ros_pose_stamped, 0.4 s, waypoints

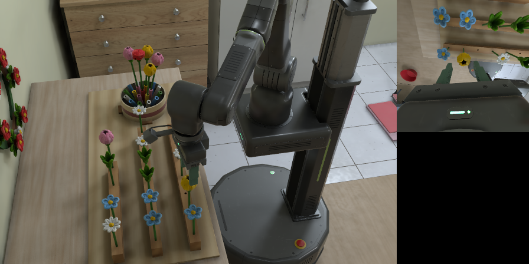R 408 405 226, 0 0 -100, 18 -98 0, 51. Base. Camera 505 1095 1030, -12 -71 -69, -98 17 0
pose: {position: {x: 0.4079, y: 0.4047, z: 0.2258}, orientation: {x: -0.996, y: -0.088, z: -0.002, w: 0.000}}
gripper: {position: 0.0513}
base: {forward: 0.0000, left: 0.0000, turn_left: 0.000}

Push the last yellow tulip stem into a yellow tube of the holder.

pose: {position: {x: 0.4085, y: 0.4021, z: 0.1828}, orientation: {x: -0.996, y: -0.088, z: -0.001, w: 0.000}}
